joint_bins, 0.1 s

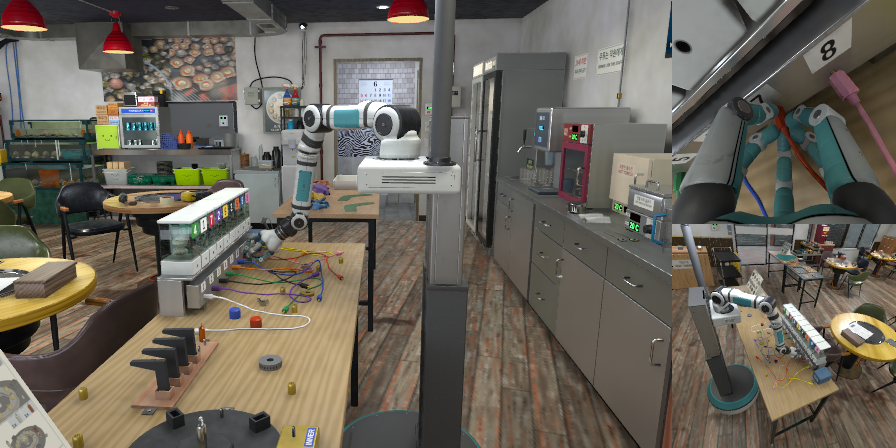R joints 40 81 86 130 44 13, 630 -303 866, 80 2 -60, -60 -1 -80, 15, tips 0 -25 147, 14 -3 143, 7 9 143, -6 8 142, -12 -3 142. Torso joints 919. Base. Camera 51 1639 1418, 12 -97 -21, -99 -12 -1

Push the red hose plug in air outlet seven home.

129 128 129 128 129 127 1 128 128 128 128 128 128 128 128 128 128 128 128 128 128 128 128 128 128 128
